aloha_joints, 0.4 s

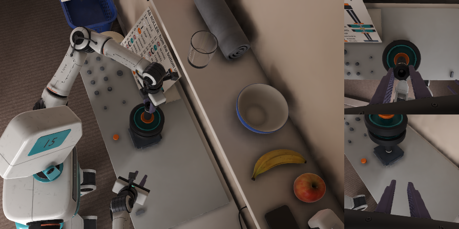R joints 125 39 -116 133 -96 38 40, 387 -3 215, 31 53 -79, 87 -50 0, 29. L joints -39 138 62 90 -54 99 67, 438 252 358, 0 0 -100, 42 -91 0, 37. Torso joints 349. Base. Camera 312 -303 1586, 16 38 -91, 99 -11 13
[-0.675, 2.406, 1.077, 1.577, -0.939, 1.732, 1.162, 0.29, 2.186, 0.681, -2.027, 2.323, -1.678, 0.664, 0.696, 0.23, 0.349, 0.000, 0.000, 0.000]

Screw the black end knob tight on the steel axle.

[-0.769, 2.377, 1.215, 1.580, -1.006, 1.795, 0.315, 0.18, 2.184, 0.680, -2.029, 2.324, -1.684, 0.663, 0.699, 0.23, 0.350, 0.000, 0.000, 0.000]
